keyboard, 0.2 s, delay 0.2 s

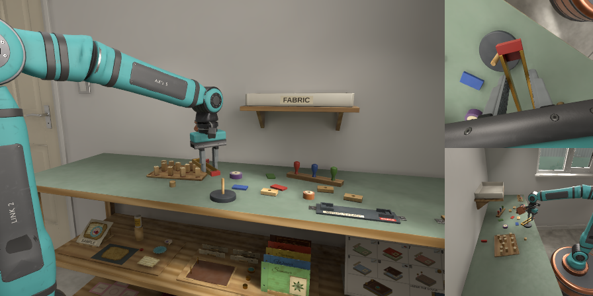R -46 252 914, 2 100 4, -91 4 -42, 31. Base. Camera 1163, 0 20 98, 100 1 0

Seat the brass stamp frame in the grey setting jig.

> d46 f1 s14 q5 x30
